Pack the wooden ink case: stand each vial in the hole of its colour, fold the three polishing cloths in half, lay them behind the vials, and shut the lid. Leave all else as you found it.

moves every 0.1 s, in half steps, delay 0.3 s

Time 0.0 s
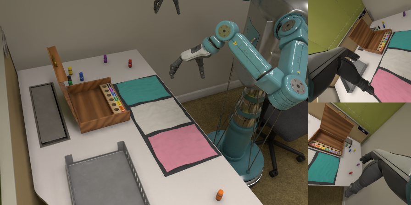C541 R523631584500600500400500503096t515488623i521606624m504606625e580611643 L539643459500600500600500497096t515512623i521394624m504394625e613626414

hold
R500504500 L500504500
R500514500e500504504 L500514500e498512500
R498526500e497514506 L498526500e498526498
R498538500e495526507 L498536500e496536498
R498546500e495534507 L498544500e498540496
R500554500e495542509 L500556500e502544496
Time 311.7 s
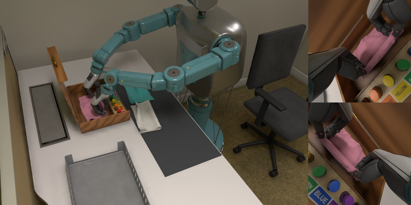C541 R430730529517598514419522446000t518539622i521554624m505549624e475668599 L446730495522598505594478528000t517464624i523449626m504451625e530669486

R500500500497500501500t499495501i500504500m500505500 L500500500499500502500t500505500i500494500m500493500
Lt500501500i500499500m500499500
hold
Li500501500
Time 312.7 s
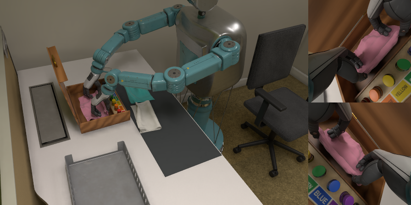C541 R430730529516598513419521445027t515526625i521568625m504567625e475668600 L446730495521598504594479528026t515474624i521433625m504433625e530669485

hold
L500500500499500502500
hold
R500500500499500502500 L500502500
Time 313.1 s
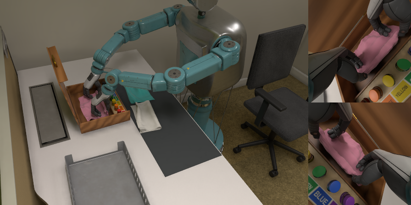C541 R430730529515598513419520445027t515526625i521568625m504567625e475668601 L446730495520598504594480528026t515474624i521433625m504433625e531669485

hold
hold
L500500500499500502500
hold
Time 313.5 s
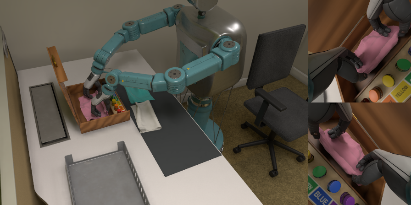C541 R430730528515598512419519445027t515526625i521568625m504567625e475668601 L446730495519598504594481528026t515474624i521433625m504433625e531669484

hold
R499500502497500501500
hold
hold
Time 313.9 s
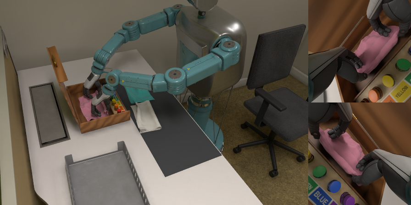C541 R430730528515598513418519445027t515526625i521568625m504567625e475668601 L446730495518598504594481528026t515474624i521433625m504433625e531670484

L500500500499500502500
hold
hold
hold
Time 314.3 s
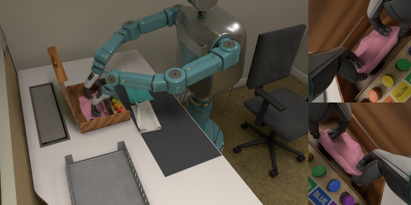C541 R430730529514598511418518445027t515526625i521568625m504567625e474669602 L446730495518598504594482528026t515474624i521433625m504433625e531670484

R500502500499500502500
L500500500499500502500
hold
hold
L500502500
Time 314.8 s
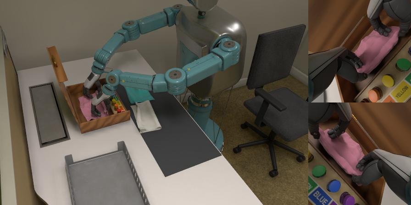C541 R430731529514598511418518445027t515526625i521568625m504567625e474669602 L446730495518598503594482528026t515474624i521433625m504433625e531670483

hold
R501500498499500502500
L500500500499500502500
R500500500
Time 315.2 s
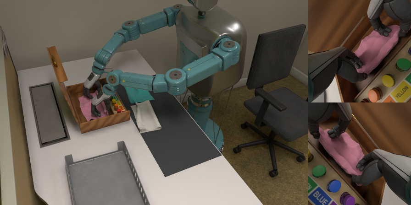C541 R430731529513598511418517445027t515526625i521568625m504567625e474669602 L446730495517599503594483528026t515474624i521433625m504433625e532670483

R497500501498500499500
hold
R500500500
R501500498499500502500 L500500500499500502500
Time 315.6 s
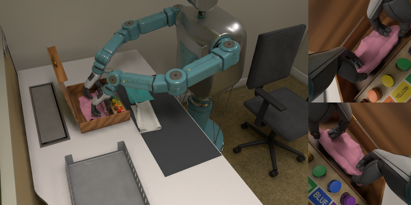C541 R430731529512599511418516445027t515526625i521568625m504567625e474669603 L446731495516599503595484528026t515474624i521433625m504433625e532670483

R500500500
hold
hold
R500502500
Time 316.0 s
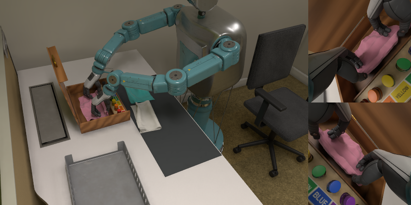C541 R430731528512599510418516445027t515526625i521568625m504567625e474669603 L446731495515599503595485528026t515474624i521433625m504433625e532670482

L500500500499500502500
hold
R500500500499500502500
L500502500
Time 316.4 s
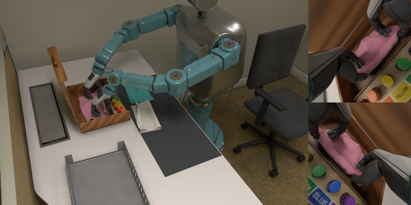C541 R430731528512599510418515445027t515526625i521568625m504567625e474669603 L446731495515599502595485528026t515474624i521433625m504433625e532670482

hold
hold
hold
R500484500497500501500t500497500i500504500m500504500 L498484499499500504500t500504500i500496500m500496500
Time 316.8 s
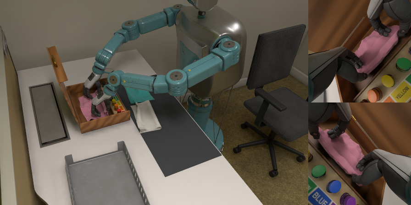C541 R430731528511599510418514445027t515526625i521568625m504567625e474669604 L446731495514599502595486528026t515474624i521433625m504433625e533670482

R498468499497500503500 L496468499498502506500
R498458499496500505500t500497500e493490517 L499456497498500506500
R498454499496500507500 L501454498500500506500
R502454501496500507500 L503454499500500508500
R508454500494498506500 L506454502498500508500e511476478
